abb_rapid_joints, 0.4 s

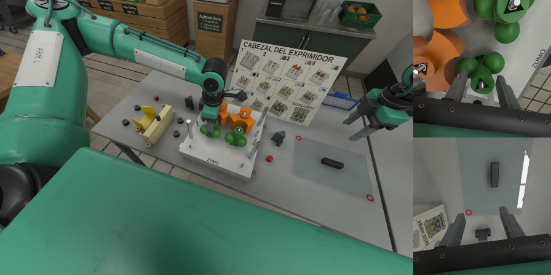R joints 112 62 -112 109 -81 85 -50, 541 -347 1000, -1 0 -100, -100 -9 1, 59. L joints 104 36 -108 122 94 -75 -1, 461 114 942, 1 0 -100, -100 -8 -1, 49. Torso joints 609. Base. Camera 121 21 1386, 51 17 -84, 32 -95 0
T_ROB_R: MoveAbsJ [112.2,61.7,-111.7,109.1,-80.7,84.9,-49.8], vmax, fine, tool0;
T_ROB_R: g_MoveTo 59.1;
T_ROB_L: MoveAbsJ [103.7,36.0,-108.3,122.0,93.6,-75.4,-1.5], vmax, fine, tool0;
T_ROB_L: g_MoveTo 48.7;
Set_torso [608.9];
Set_base [0.0,0.0,0.0];

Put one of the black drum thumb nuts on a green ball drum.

T_ROB_R: MoveAbsJ [112.3,61.7,-111.7,109.2,-80.7,84.9,-49.8], vmax, fine, tool0;
T_ROB_L: MoveAbsJ [105.3,36.6,-106.9,122.2,96.0,-76.9,-1.8], vmax, fine, tool0;
Set_base [-0.2,0.0,0.0];
